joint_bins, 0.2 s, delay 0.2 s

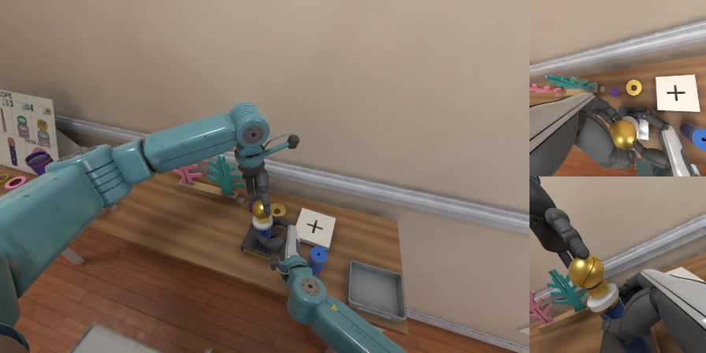R joints 26 7 -69 81 -47 -34 153, 457 132 866, 31 87 -37, 94 -34 0, 34, tips 17 23 124, 21 72 125, 4 72 124. L joints 67 32 -66 92 67 -99 92, 463 139 959, -47 -38 -80, -62 -50 60, 56, tips 15 -11 124, 21 -83 126, 4 -83 125. Torso joints 364. Base. Camera 126 25 1422, 67 22 -71, 31 -95 0

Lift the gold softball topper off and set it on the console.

128 128 128 128 128 128 128 53 128 128 128 128 128 128 128 128 128 135 118 119 118 131 131 44 151 128 128 128 128 128 128 128 128 128 128 128 128 128
